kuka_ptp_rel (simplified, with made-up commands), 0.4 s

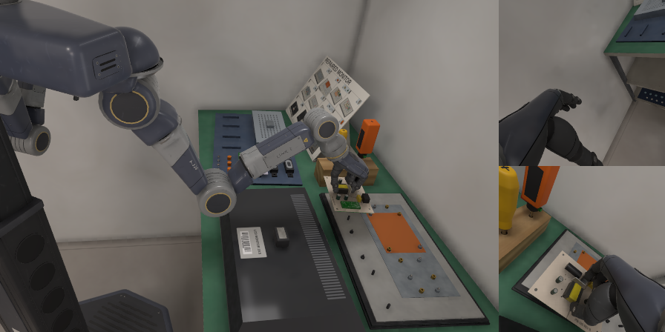R joints 55 36 -4 82 -5 -82 12, 404 -630 114, 0 0 -100, 45 -89 0, 19, tips 15 24 124, 15 70 125, 6 45 62, -10 43 56, -22 42 51. L joints 30 25 -17 127 16 -114 -1, 418 252 202, 0 0 -100, -100 0 0, 96, tips 15 12 123, 21 -106 124, 4 -106 125, -13 -107 122, -28 -104 102. Torso joints 617. Base. Camera -393 -624 689, 77 27 -57, 38 -92 7

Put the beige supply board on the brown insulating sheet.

R: PTP_REL {A1 4.55, A2 10.15, A3 2.56, A4 -23.80, A5 2.97, A6 14.21, A7 -6.22}
R: GRIP(3.9)
